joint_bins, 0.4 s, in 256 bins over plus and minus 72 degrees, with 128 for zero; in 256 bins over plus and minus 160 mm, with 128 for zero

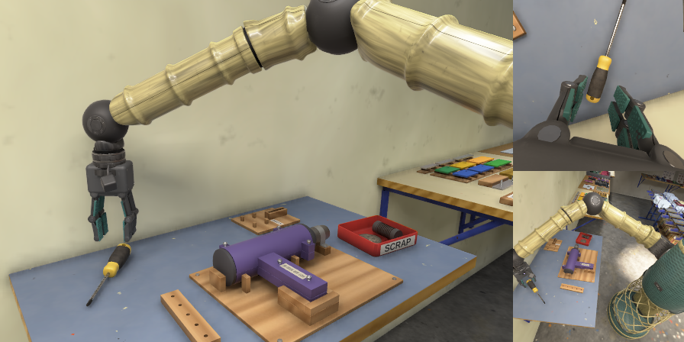R joints 118 30 33 70 -50 -63 -96, 926 -362 75, 1 -1 -100, 92 40 1, 48. Torso joints 591. Base. Camera 344 240 411, 38 -89 -25, -92 -39 1

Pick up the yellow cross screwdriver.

127 128 128 127 128 129 128 110 128 128 128 128
